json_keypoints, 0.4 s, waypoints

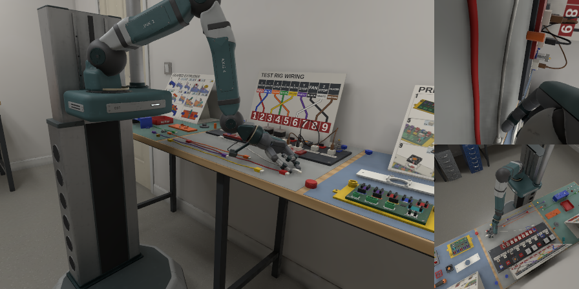R 558 318 10, 81 -11 -57, 13 99 0, 16, tips 14 27 124, 15 71 125, 7 43 73. Base. Camera 897 -408 297, -64 71 -27, 74 68 3
{"arm": {"points": [460.3, 331.2, 78.9, 555.5, 300.7, 10.3, 560.2, 336.0, 10.4], "thumb": [14.1, 26.7, 124.1], "index": [15.0, 71.0, 124.6], "middle": [6.7, 43.5, 72.8]}, "base": [0.0, 0.0, 0.000]}

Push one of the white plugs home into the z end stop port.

{"arm": {"points": [460.3, 331.7, 81.1, 556.5, 308.7, 12.4, 559.1, 328.5, 12.4], "thumb": [16.1, 41.7, 120.1], "index": [17.0, 57.0, 121.6], "middle": [6.7, 43.5, 68.4]}, "base": [0.1, 0.0, 0.000]}
